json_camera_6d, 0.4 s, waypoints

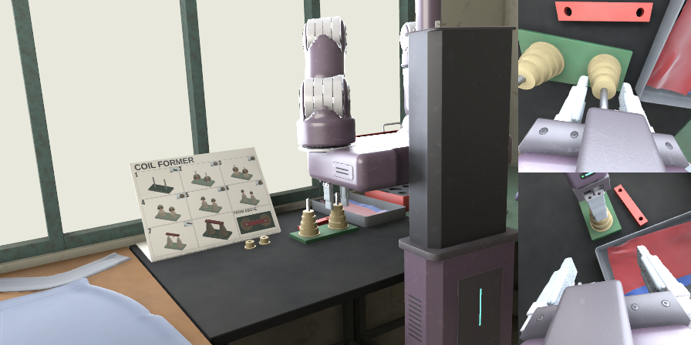R 375 21 1468, -59 80 -7, -30 -13 94, 93. L 245 98 1431, 7 98 19, 87 -15 46, 49. Base. Camera 460, -7 -98 -18
{"right": {"position": [0.375, 0.021, 1.468], "rotation": [-0.747, -0.583, -0.319, -0.299, -0.134, 0.945], "gripper": 0.093}, "left": {"position": [0.245, 0.098, 1.431], "rotation": [-0.482, -0.133, 0.866, 0.873, -0.152, 0.463], "gripper": 0.049}, "base": [0.000, 0.000, 0.000]}

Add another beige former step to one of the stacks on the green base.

{"right": {"position": [0.375, 0.021, 1.468], "rotation": [-0.747, -0.583, -0.319, -0.299, -0.134, 0.945], "gripper": 0.093}, "left": {"position": [0.241, 0.059, 1.423], "rotation": [-0.482, -0.132, 0.866, 0.873, -0.152, 0.463], "gripper": 0.049}, "base": [0.000, 0.000, 0.000]}
